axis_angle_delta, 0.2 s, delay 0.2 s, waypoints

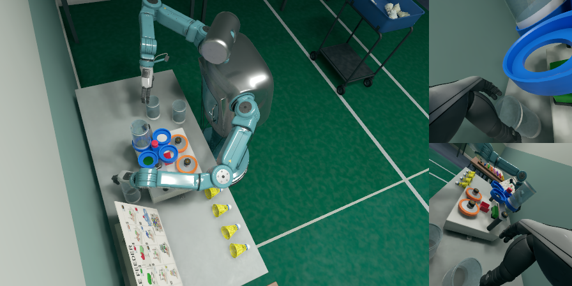R 440 -99 221, 1 0 -100, 49 87 0, 85, tips 15 -3 124, 21 97 126, 4 97 125. L 647 292 139, 1 0 -100, -72 70 0, 85, tips 15 3 125, 21 -97 126, 4 -96 125. Base. Camera 652 820 1330, -31 -43 -85, -91 39 13

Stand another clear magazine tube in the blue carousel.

right position: 0.0 -0.1 0.0; rotation: -0.03 -0.64 -0.77 0.4; gripper: 8.6; thumb: -0.1 -0.1 0.0; index: 0.0 0.0 0.0; middle: 0.0 0.0 0.0
left position: 0.0 0.0 -1.6; rotation: -0.73 0.69 -0.01 0.5; gripper: 7.2; thumb: -0.1 -0.7 0.0; index: 0.0 0.6 0.0; middle: 0.1 0.8 0.0
base: 0.0 0.0 0.0
